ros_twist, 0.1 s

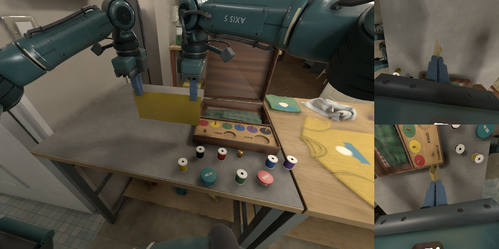R 516 82 187, 9 1 -100, -100 0 -9, 2. L 520 270 183, 9 1 -100, 100 -2 9, 2. Base. Head 12 38. Camera 113 18 390, 77 16 -61, 21 -98 0

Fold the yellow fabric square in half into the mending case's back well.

right_twist: {linear: {x: 0.068, y: -0.123, z: 0.023}, angular: {x: 0.01, y: -0.23, z: 0.00}}
right_gripper: {position: 0.001}
left_twist: {linear: {x: 0.068, y: -0.120, z: 0.026}, angular: {x: -0.03, y: -0.18, z: 0.00}}
left_gripper: {position: 0.001}
cmd_vel: {linear: {x: 0.000, y: 0.000}, angular: {z: 0.00}}
head: {pan: 0.00, tilt: 0.00}
